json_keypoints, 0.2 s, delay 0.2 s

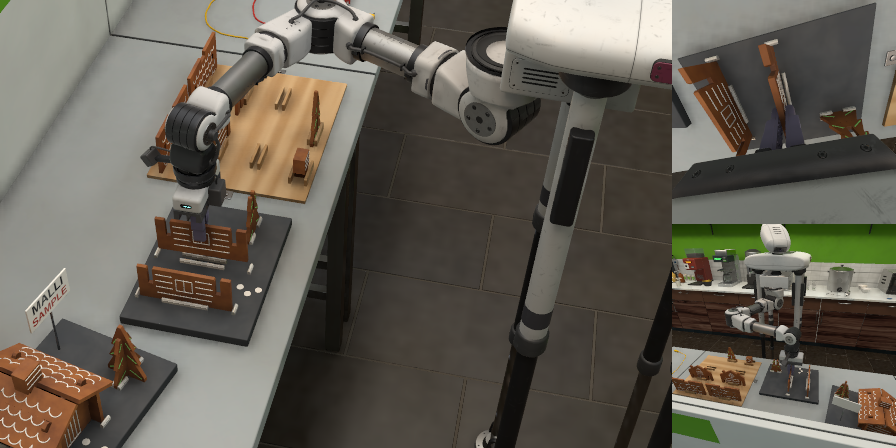R 694 203 86, -1 0 -100, 2 -100 0, 6. Base. Camera 194 1469 1383, 15 -71 -69, -97 -23 3
{"arm": {"points": [695.2, 203.6, 206.3, 693.7, 216.4, 86.2, 694.3, 190.1, 86.3]}, "base": [0.0, 0.0, 0.000]}

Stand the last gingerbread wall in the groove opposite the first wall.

{"arm": {"points": [694.8, 202.5, 199.9, 694.1, 215.2, 79.9, 694.6, 189.2, 80.0]}, "base": [-0.1, -0.3, 0.000]}
